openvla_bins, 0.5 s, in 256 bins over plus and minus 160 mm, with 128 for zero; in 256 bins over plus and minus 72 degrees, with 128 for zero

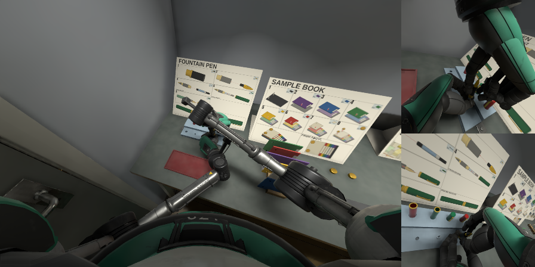R 68 -13 614, 1 60 80, 74 -55 40, 13, tips 14 29 125, 24 57 126, 6 58 126, -10 40 66, -22 39 59. L 65 11 649, 41 -30 86, 88 38 -29, 0, tips 16 -41 125, 23 -51 124, 6 -55 125, -10 -43 56, -22 -42 51. Base. Head 1 50. Camera 572, 0 -60 -80

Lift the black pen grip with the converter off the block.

126 129 127 128 128 128 0 128 136 126 127 123 127 128 124 127 128 128 128 128 128 128 128 128 128 128 128 128 1 128 128 128 128 128 128 128 128 128 128 128 128 128 128 128 128 128 128 128 128
